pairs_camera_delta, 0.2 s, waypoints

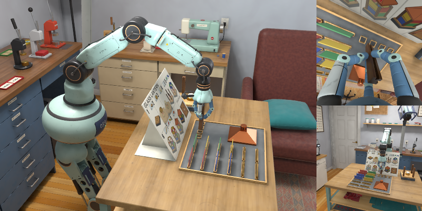R 208 52 1601, 0 88 48, 37 -45 81, 11, tips 0 -11 143, 14 5 145, -14 5 145. Base. Camera 1780, 0 -88 -48

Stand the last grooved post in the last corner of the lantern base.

position x=+20 y=-38 z=+36 rotation rx=-0.1 ry=+10.5 rz=+5.6 grip=-11 thumb thumb_x=+0 thumb_y=+2 thumb_z=-1 index index_x=-12 index_y=-3 index_z=-6 middle middle_x=+14 middle_y=-3 middle_z=-7 | base forward=+0 left=+0 turn_left=+0.0
